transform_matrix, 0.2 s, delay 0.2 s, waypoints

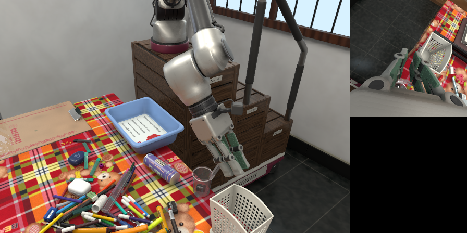R 574 702 143, -20 57 -80, 95 33 0, 16. Camera 974 1056 612, -46 -70 -54, -84 55 0
matrix: -0.258 0.945 -0.200 0.574 0.753 0.327 0.571 0.702 0.605 -0.003 -0.796 0.143; gripper: 0.016

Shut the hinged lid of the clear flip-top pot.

matrix: -0.255 0.947 -0.198 0.579 0.755 0.323 0.571 0.679 0.604 -0.004 -0.797 0.147; gripper: 0.007
